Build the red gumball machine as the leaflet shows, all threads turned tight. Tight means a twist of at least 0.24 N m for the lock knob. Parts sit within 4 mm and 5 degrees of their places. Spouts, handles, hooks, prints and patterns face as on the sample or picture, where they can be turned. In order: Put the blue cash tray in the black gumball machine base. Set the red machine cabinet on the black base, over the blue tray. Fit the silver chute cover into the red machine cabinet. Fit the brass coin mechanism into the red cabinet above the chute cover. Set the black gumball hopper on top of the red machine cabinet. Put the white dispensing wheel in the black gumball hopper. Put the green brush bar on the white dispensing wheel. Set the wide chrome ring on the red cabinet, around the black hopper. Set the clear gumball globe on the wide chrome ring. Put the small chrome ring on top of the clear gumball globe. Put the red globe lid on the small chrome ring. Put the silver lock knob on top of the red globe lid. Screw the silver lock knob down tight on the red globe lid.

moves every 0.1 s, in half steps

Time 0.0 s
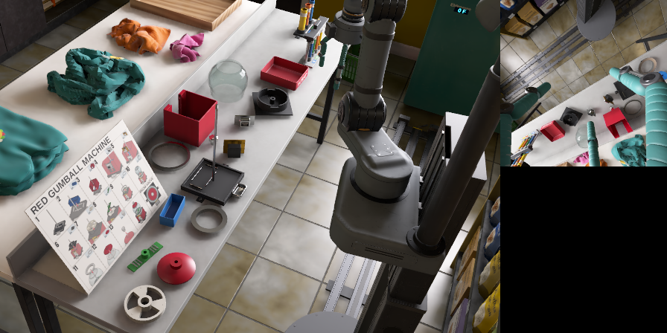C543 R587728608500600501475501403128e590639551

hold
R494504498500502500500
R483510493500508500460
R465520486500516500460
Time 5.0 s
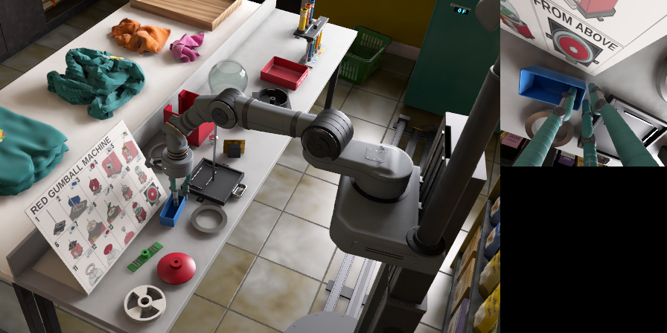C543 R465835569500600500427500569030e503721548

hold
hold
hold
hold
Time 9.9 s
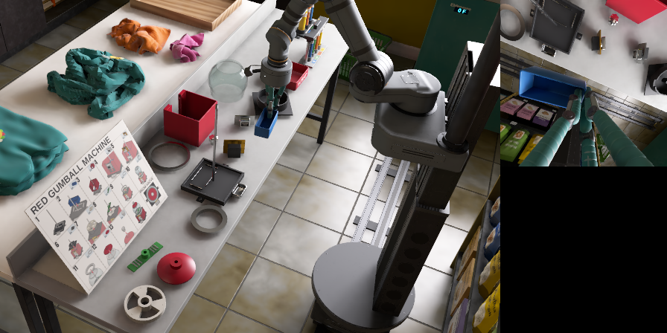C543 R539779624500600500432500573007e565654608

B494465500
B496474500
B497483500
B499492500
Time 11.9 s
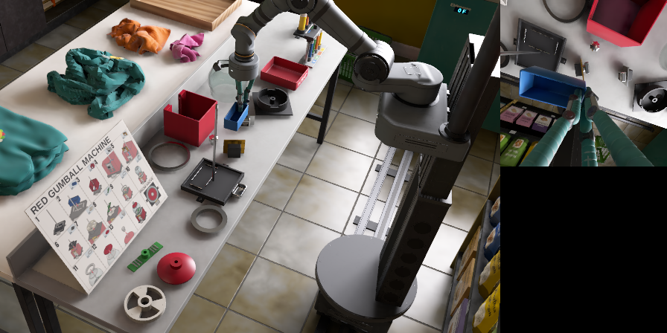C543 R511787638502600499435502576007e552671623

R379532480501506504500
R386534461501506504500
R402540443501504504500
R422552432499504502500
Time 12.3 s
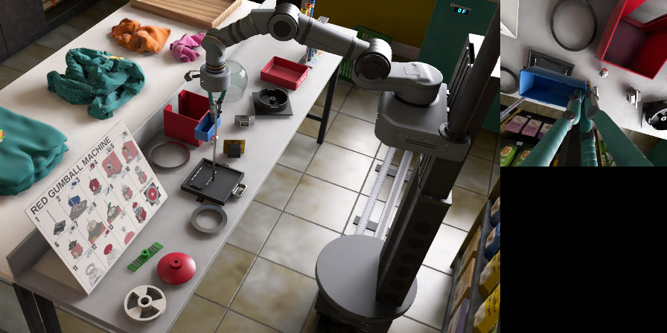C543 R489795628502600500438501579007e541692619

R450570429499504502500
R473588436499504504500
R494590448499504504500
R511582462499504502500
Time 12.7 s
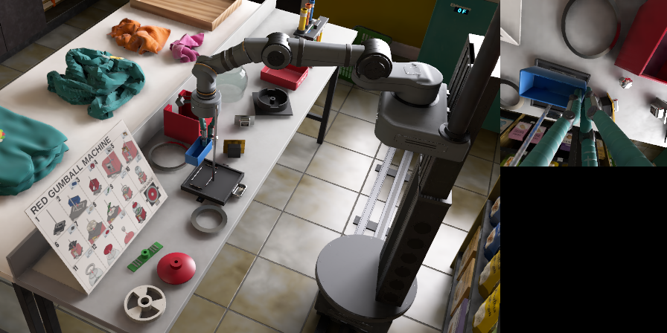C543 R485813616501600500441501581007e537712612

R517558478
R516534488
R510512495
hold
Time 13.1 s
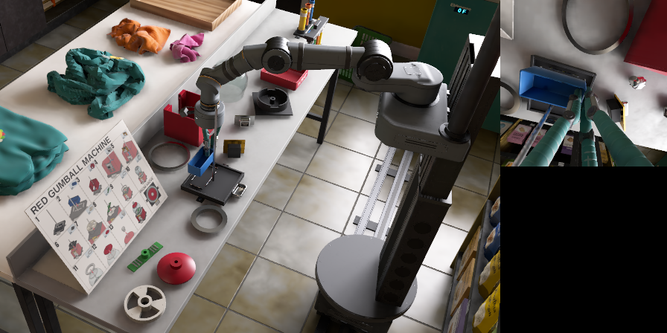C543 R488820613501600500442501581007e537714609

hold
hold
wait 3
R505508497
R510518495499500498500
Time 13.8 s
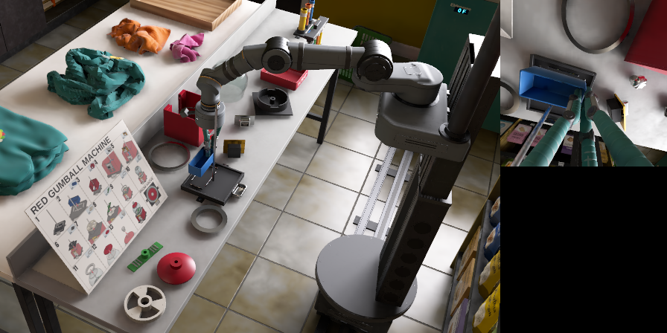C543 R489821613501600499442501581007e537714609

R511534491
R510546493
R507542496498500499500
R502528499
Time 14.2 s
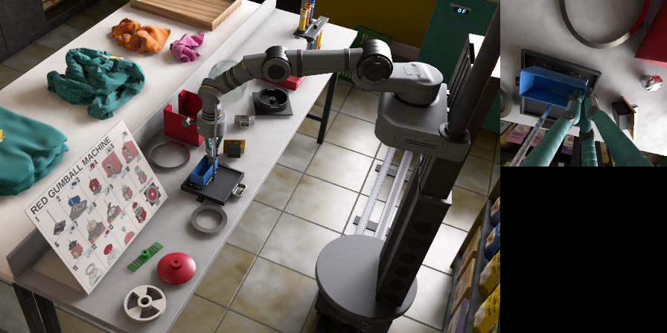C543 R490829612503600498441503581007e538722609

R500512500
hold
hold
hold
R500502500
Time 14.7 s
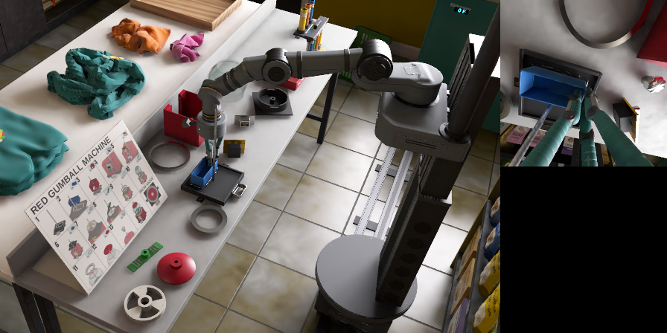C543 R491830612502600498441503581007e538724609

R500506500
R500508500
R498508499
R498512499
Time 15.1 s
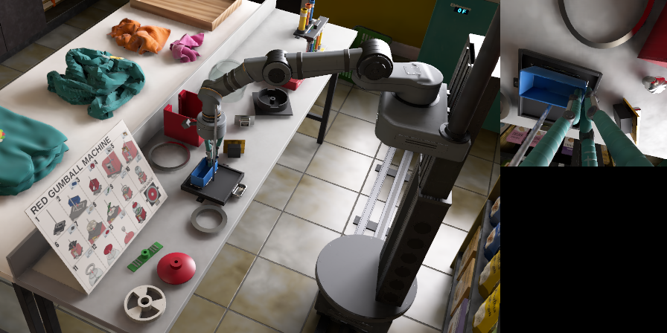C543 R491830612503600498441503581007e539726609

R500500500
hold
R498500499
hold
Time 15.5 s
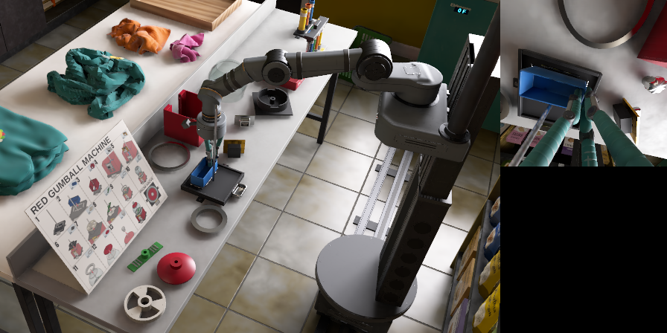C543 R490830612503600498441503581007e538725609

hold
hold
R498502501
R496502501
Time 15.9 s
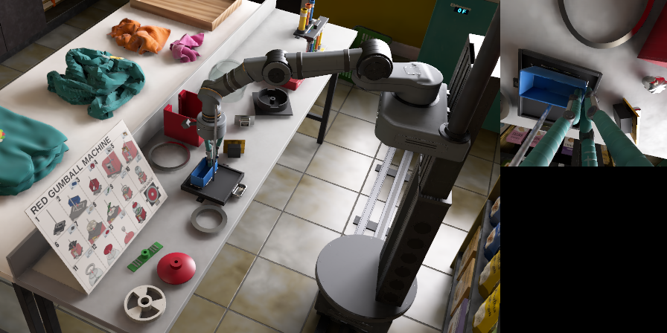C543 R490830612503600498441503581007e538726609

hold
R499502498
R501502496
R503500497
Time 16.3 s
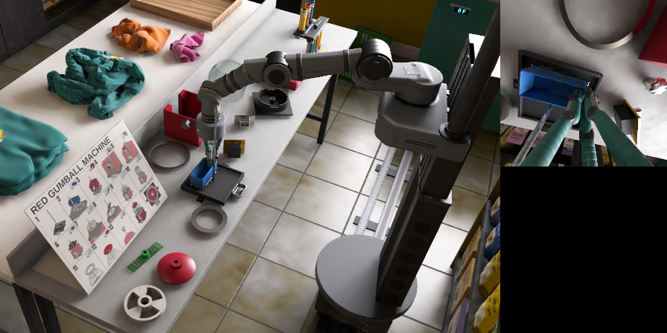C543 R490831611503600498441503581007e539726609

R504500499
R504500501
R503500503
R503500505
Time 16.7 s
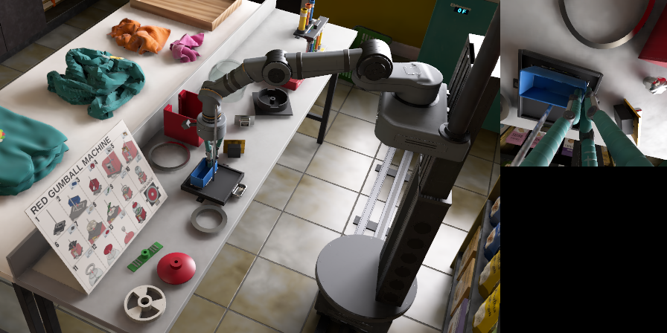C543 R490831611502600498442503581007e538725609

hold
R499498502
R498498501
R496498501
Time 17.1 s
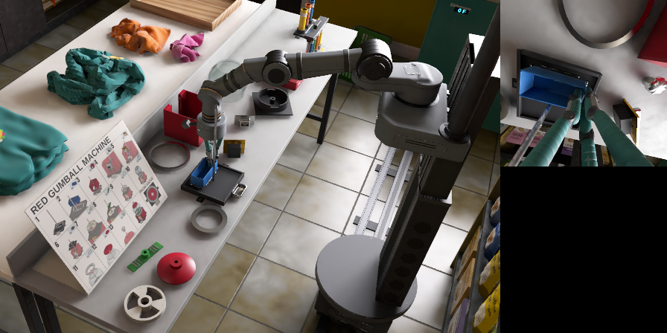C543 R490831612503600498441503581007e539726609

R498500499
R501500498
hold
R501500498
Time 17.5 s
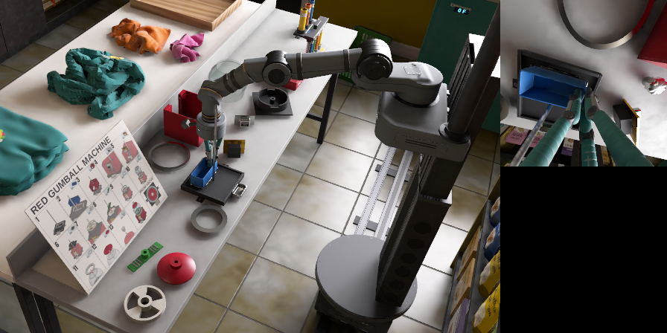C543 R490831612502600498441503581007e539726609

hold
hold
hold
R500502500
R500506500
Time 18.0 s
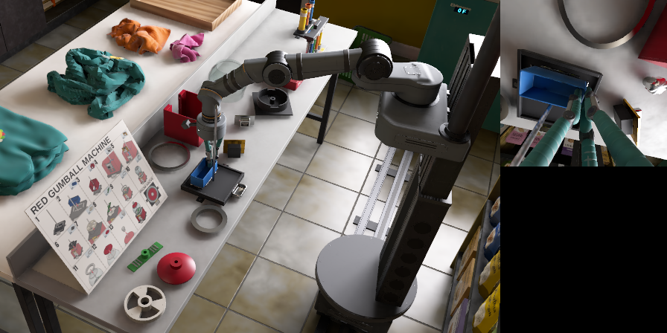C543 R490831612503600498441503581007e539726609

R500508500
R500508500
R500500500
hold
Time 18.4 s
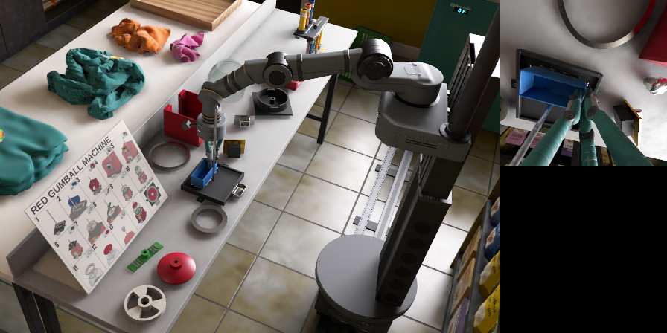C543 R490832612502600498441503581007e539727609

hold
hold
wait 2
R500502500
R500504500500500500515
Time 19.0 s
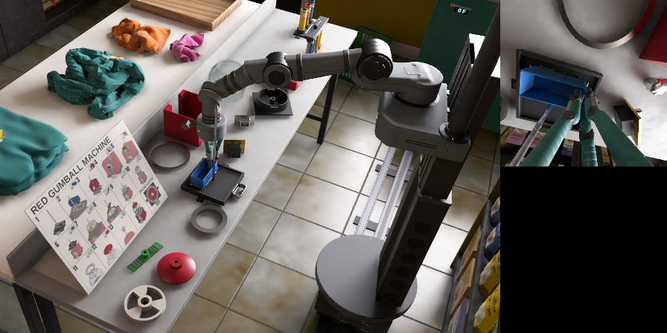C543 R490832612502600498441503581007e539727609

hold
hold
hold
hold
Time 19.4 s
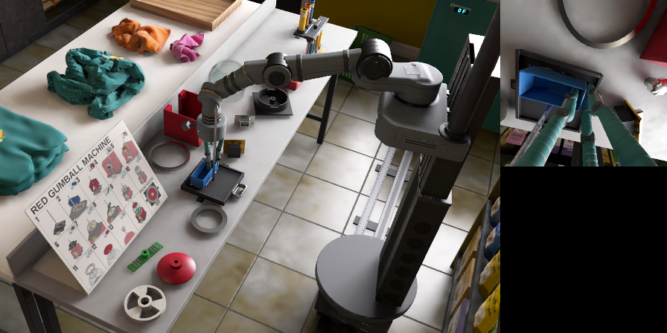C543 R490832612502600498441503581022e539728609

hold
R499488502
R499470502
R500442500
